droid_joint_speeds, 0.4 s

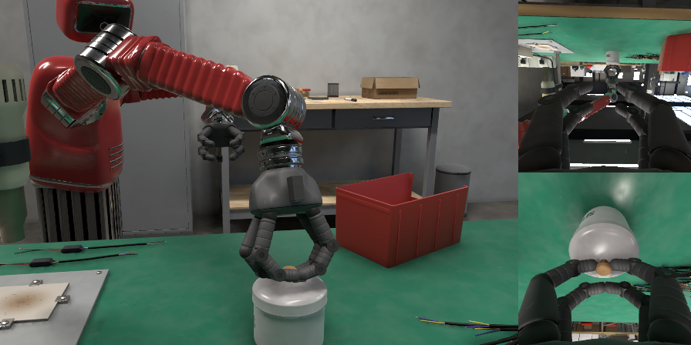R joints -41 120 8 43 -58 61 139, 488 -841 93, 6 -35 -93, 99 17 0, 15, tips 18 -16 130, 18 14 130, -18 6 130, -18 -6 130. L joints 107 5 -107 102 -39 -8 43, 424 -300 169, 0 -98 -21, 100 0 0, 34, tips 18 25 147, 18 -25 147, -18 -25 147, -18 25 147. Torso joints 270. Camera 373 -1351 366, 13 96 -23, 99 -13 0

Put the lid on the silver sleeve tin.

[-0.08, -0.01, 0.02, 0.01, 0.02, -0.06, 0.01, 1.00, 0.000, 0.000, 0.000, 0.000, 0.000, 0.000, 0.000, 0.000, 0.000, 0.000, 0.000, 0.000, 0.00, 0.00, 0.00, 0.00, 0.00, 0.00, 0.00, 0.73, 0.000, 0.000, 0.000, 0.000, 0.000, 0.000, 0.000, 0.000, 0.000, 0.000, 0.000, 0.000, 0.000]
